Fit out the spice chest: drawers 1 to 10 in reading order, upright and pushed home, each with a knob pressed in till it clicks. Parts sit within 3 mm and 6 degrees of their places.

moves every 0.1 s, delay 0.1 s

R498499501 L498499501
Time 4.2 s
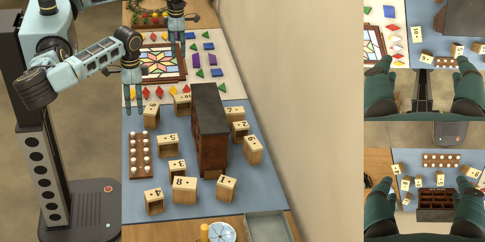C539 R462707532500600500487500599112t519434631i519566631m481566631r481434631e403663484 L496707618500600500513500401112t519566631i519434631m481434631r481566631e445669674

R498497501 L498497501
R498491501e501492500 L498491501e500492498
R498483501e501483500 L499483501e500483499
R498474501e501474500 L499474501e500475498
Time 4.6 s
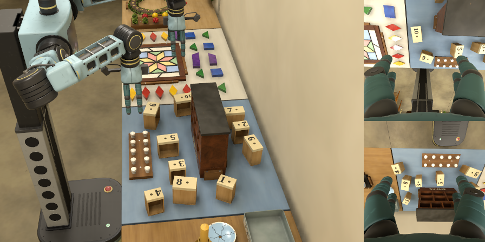C539 R462705532500600500487500599112t519434631i519566631m481566631r481434631e403662485 L496705618500600500513500401112t519566631i519434631m481434631r481566631e445669673

R498467501e501470501 L498468501e500471498
R498467501e501470501 L498467501e500471498
R499468501e501470501 L498468501e500471498
R499472500e501472500 L499471501e500472498
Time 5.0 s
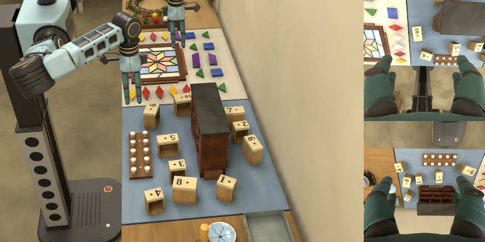C539 R462694532500600500487500599112t519434631i519566631m481566631r481434631e403653485 L496695618500600500513500401112t519566631i519434631m481434631r481566631e445659673

R499472500e500472500 L499472501e500472499
R498474501e500473500 L498474501e500473499
R498478501e501476500 L498479501e500477500
R498486501e501483499 L498486502e501484500
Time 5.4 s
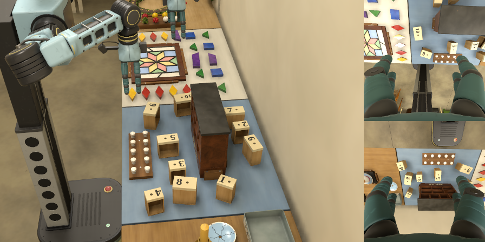C539 R462685532500600500487500599112t519434631i519566631m481566631r481434631e403643485 L496685618500600500513500401112t519566631i519434631m481434631r481566631e445649673

hold
hold
hold
hold
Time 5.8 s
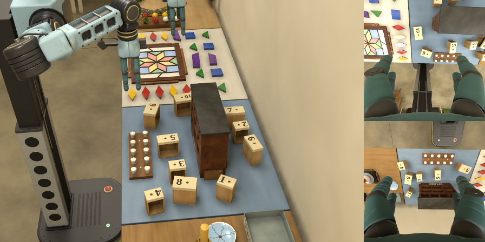C539 R462683532500600500487500599112t519434631i519566631m481566631r481434631e403639484 L496683618500600500513500401112t519566631i519434631m481434631r481566631e445645674

L498499501
Rt500502500i500498500m500498500r500502500 Lt500498500i500503500m500503500r500497500
Rt500512500i500488500m500488500r500512500 Lt500488500i500512500m500512500r500488500
R498500502 L498500501t500488500i500512500m500512500r500488500
R498513511505499501500t500511499i500489499m500489499r500511499 L491509498495490503500t500489500i500511500m500511500r500489500
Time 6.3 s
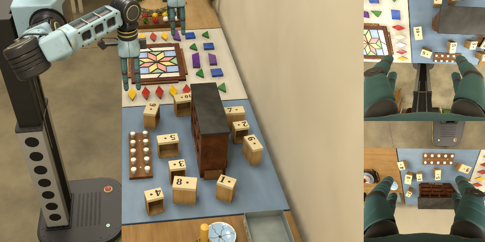C539 R462683532500600500487500599107t519439632i519562632m481562632r481438632e403639484 L496683618500600500513500401107t519562631i519438631m481438631r481562631e445645674

R498531524513497504500t500511499i500490499m500490499r500510499 L481522493488478508500t500489500i500511500m500511500r500489500
R497546538521497506500t500512500i500489500m500489500r500511500 L471534494483465513500t500489500i500511500m500511500r500489500
R494553548527498507500t500513500i500488500m500488500r500512500 L466540498481458517500t500489500i500511500m500511500r500489500
R491553554530501506500t500513500i500488500m500488500r500512500 L463545507482453520500t500489500i500511500m500511500r500489500
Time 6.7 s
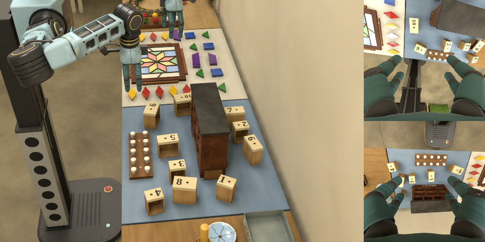C539 R462691538496599512485487598078t519454631i519548631m481548631r481452631e405644483 L491689616494599489534492406077t519546631i519452631m481452631r481548631e445651679

R487549558533504506500t500512500i500488500m500488500r500512500 L460549514484452523500t500489500i500511500m500511500r500489500
R487543560535510505500t500512500i500488500m500488500r500512500 L456553521487451525500t500488500i500511500m500511500r500489500
R488536561537515505500t500510500i500488500m500488500r500512500 L453556525490452527500t500488500i500512500m500512500r500488500
R495529556536522505500t500505500i500490500m500490500r500510500 L450556529492453529500t500494500i500511500m500511500r500489500
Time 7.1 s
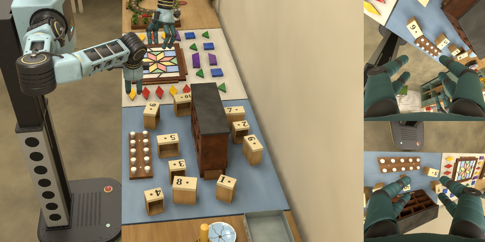C539 R458709558489587548490451587048t519470631i519534631m481534631r481466631e407650483 L478706619484592463581491442051t519532631i519465632m481465632r481535632e439666698

R502523549534528505500t500503500i500495500m500495500r500505500 L448555530492455531500t500495500i500506500m500506500r500494500
R511520538530534505500 L445553531493455532500t500497499i500503499m500503499r500497499
R520520527525539505500t500508498i500490497m500490497r500510497 L443549531494456533500t500492498i500510497m500510497r500490497
R527523511519543506500t500501499i500497499m500497499r500503499 L443544530494456535500t500499500i500502500m500502500r500498500
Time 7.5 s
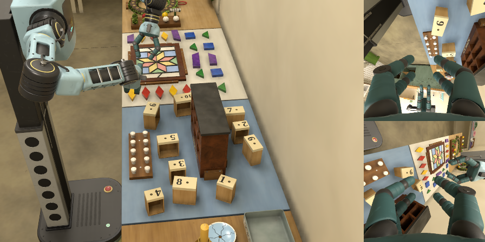C539 R459718577504560580516421559034t519476631i519526631m481526631r481474631e408655482 L461725628480581444598520493033t519524631i519474631m481474631r481526631e422678716

R531528498513545508500t500499500i500500501m500500501r500500501 L444538529494456535500
R532535483507546511500i500503501m500503501r500497501 L448532528495455535500t500503501
R530541472502547513500t500498501 L452528526495455535500
R524546462496546515500 L458524526496456535500
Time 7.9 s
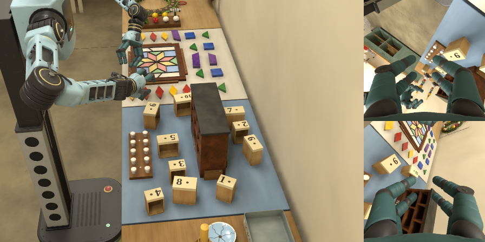C539 R470726579541547579546415527029t519477630i519523631m481523631r481477631e408662482 L442738638484568428573557538029t519523631i519477631m481477631r481523631e399679729

R518551454492544518500 L462521526496456534500
R509554449488541521500 L466519528497455533500
R500555448486538524500 L469518530499455533500
R490554448485535526500 L472518533500455533500
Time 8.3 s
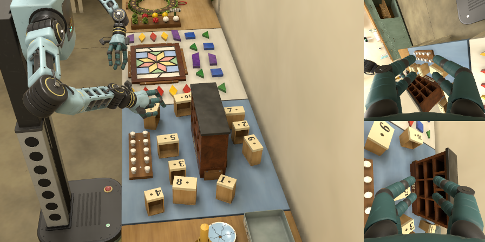C539 R479743564564561547569427501031t519476631i519524631m481524631r481476631e409669483 L429746646499560420516579559030t519523631i519477631m481477631r481523631e382672734

R483552451484532529500 L474518535500455532500
R477547454484528532500 L475519538501454531500
R473542459485525534500 L475520541503454531500
R472536466485521536500 L473520544504455530500e478475497
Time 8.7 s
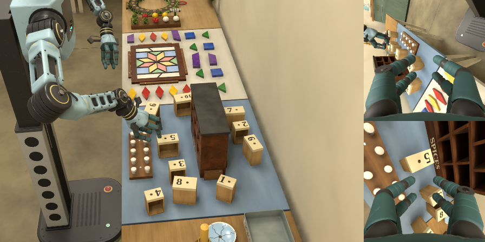C539 R474762546551585511585451481031t519476631i519524631m481524631r481476631e411676485 L420752658519563425453573550030t519523631i519477631m481477631r481523631e371662735

R475531473486517538500e519527515 L470520547505455530500
R485529479485511536500 L468519549506455529500
R497528483484504531500 L465518551507454528500
R505524486485498522500 L461516552508454528500
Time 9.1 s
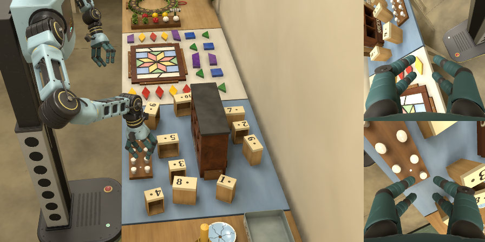C539 R465774535512599488593485467031t519476631i519524631m481524631r481476631e416685490 L411760675530576442412546515030t519523631i519477631m481477631r481523631e364653734

R508518489488495513500 L458514553509455527500
R506510493492496506500 L453512554510455526500
L450509553511456525500
R500501498498499500500 L450505550511458524500
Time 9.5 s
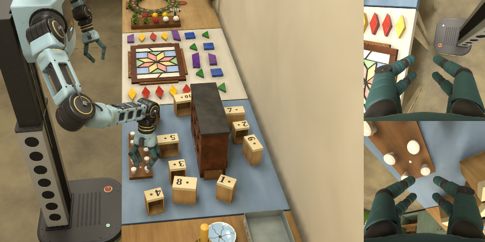C539 R467781531492596473596500471031t519476631i519524631m481524631r481476631e423694498 L398765694527590467407516466030t519523631i519477631m481477631r481523631e362645732

L452501544511462521500
L462499534510470517500
L473499523507479512500
L484499512504489507500
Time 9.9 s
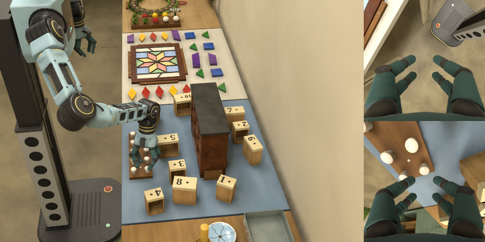C539 R467782531492596471596500472031t519476631i519524631m481524631r481476631e423695498 L381767710513599489431501428030t519523631i519477631m481477631r481523631e364638730

L492500505502495503500
hold
hold
hold
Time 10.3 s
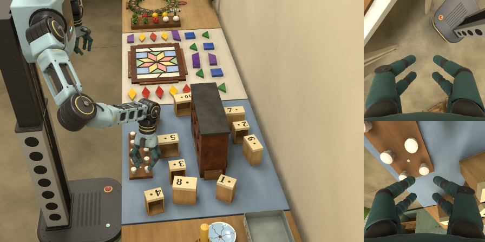C539 R467782531492596471596500472031t519476631i519524631m481524631r481476631e423695498 L377767714508599494439500421030t519523631i519477631m481477631r481523631e365637730

R499500500
hold
L499499499
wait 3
R498508499
R498516499
R498519499
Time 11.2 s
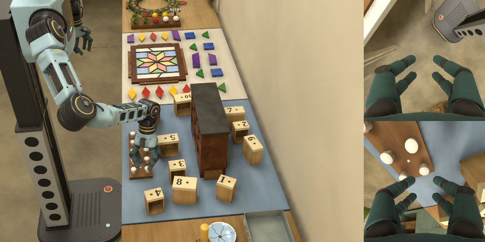C539 R467782531492596471596500472031t519476631i519524631m481524631r481476631e423695499 L377766713508599494438500421030t519523631i519477631m481477631r481523631e365637730

R499516499t500505500i500495500m500495500r500506500
R500510499r500510500
R500506500t500505500r500505500
Rt500505500i500495500m500495500r500505500
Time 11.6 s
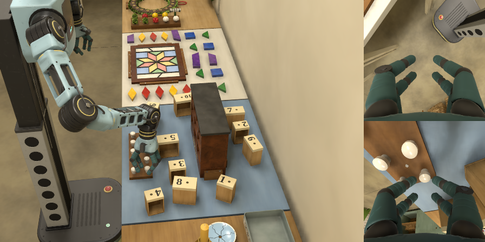C539 R467788530492595471596500472025t519480631i519521631m481521631r481481631e423698501 L377766713508599494438500421030t519523631i519477631m481477631r481523631e365637730

Rt500505500i500495500m500495500
Rt500501500i500498500m500498500r500501500
Rt500509496i500485494m500486494r500514494
Rt500518491i500472485m500474486r500527485
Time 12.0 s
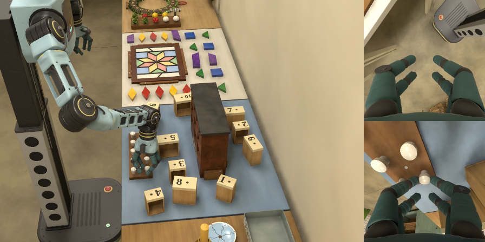C539 R467789530492596472596500472018t519484631i519518631m481516631r481485631e423698501 L377766713508599494438500421030t519523631i519477631m481477631r481523631e365637730

Rt500521489i500468481m500472483r500529482
Rt500519491i500470484m500482489r500519489
R499499500m500482490
R499494500
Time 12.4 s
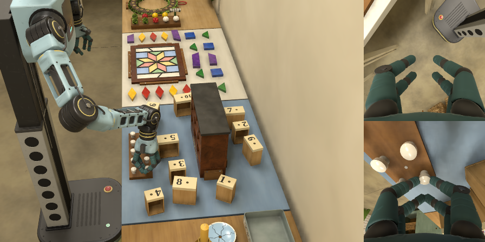C539 R467789530492596472596500472014t519486630i519516630m481506627r481496626e423698501 L377766713508599494438500421030t519523631i519477631m481477631r481523631e365637730

R499488500
R499480499t500518492
R500475499500501500500i500471485m500483490r500517490
R504469497499503500500
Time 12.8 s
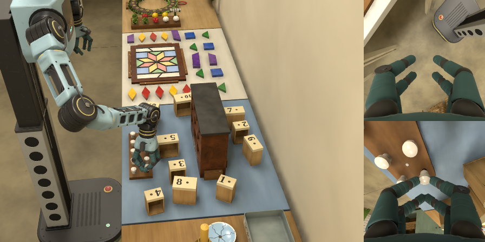C539 R467786531492596472596499472014t519486630i519516630m481506627r481496627e423696500 L377766713508599494438500421030t519523631i519477631m481477631r481523631e365637730

R510465495499505500500t500517493i500472486m500483491
R521462491498508499500m500484491r500516491
R531461489497511498500i500473486
R541463486498514499500t500516493i500473487m500485492r500515491
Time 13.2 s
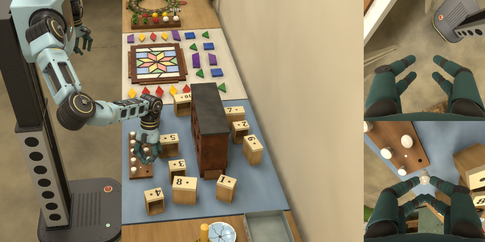C539 R470774529491595471595499468014t519486630i519516630m481506627r481496627e424692497 L377766713508599494438500421030t519523631i519477631m481477631r481523631e365637730

R547468485500516500500i500474487r500515492
R546480485502516501500
R540492487503515501500t500515494i500475488m500486493r500514493
R527502491502510501500r500514492e518502516
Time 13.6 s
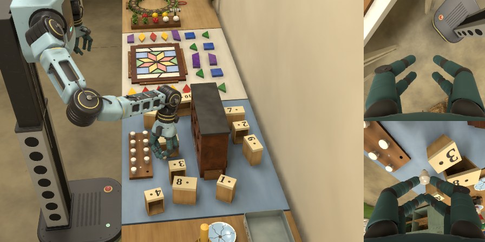C539 R486763524486595472587498451014t519486630i519516630m481506627r481496627e430691501 L377766713508599494438500421030t519523631i519477631m481477631r481523631e365637730

R514507495501506500500
R504506497t500514494i500476488m500487493r500513492
hold
Ri500477489r500512493
